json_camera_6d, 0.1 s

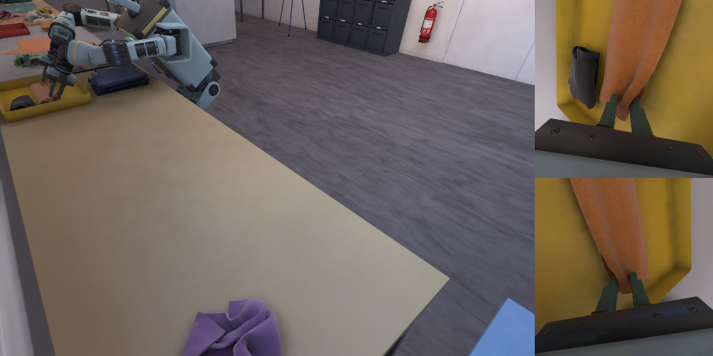R -1177 -520 1627, -45 88 18, -64 -18 -75, 22. L -1029 -401 1474, -48 85 22, 62 14 77, 22. Base. Camera 626, 0 -79 -61
{"right": {"position": [-1.177, -0.520, 1.627], "rotation": [0.621, 0.449, -0.642, -0.643, -0.176, -0.745], "gripper": 0.022}, "left": {"position": [-1.029, -0.401, 1.474], "rotation": [-0.625, -0.506, 0.594, 0.618, 0.143, 0.773], "gripper": 0.022}, "base": [0.000, 0.000, 0.000]}

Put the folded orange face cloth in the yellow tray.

{"right": {"position": [-1.171, -0.524, 1.629], "rotation": [0.622, 0.450, -0.641, -0.642, -0.176, -0.746], "gripper": 0.022}, "left": {"position": [-1.023, -0.405, 1.475], "rotation": [-0.625, -0.506, 0.594, 0.618, 0.144, 0.773], "gripper": 0.022}, "base": [0.000, 0.000, 0.000]}
